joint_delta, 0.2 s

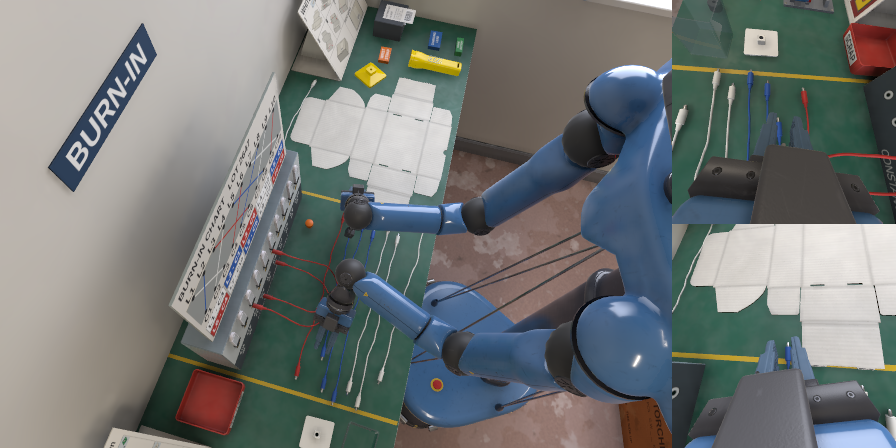R joints -16 13 84 -45 -98 88, 535 -247 853, 15 -69 -71, -98 -21 0, 22. L joints -21 11 86 -46 -104 94, 503 222 849, 10 70 -71, 99 -14 1, 22. Torso joints 686. Base. Camera 437 434 2066, 10 -42 -90, -96 -27 2

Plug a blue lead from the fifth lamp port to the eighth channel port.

R501503475501509522500 L501504483505500514500 B500500500
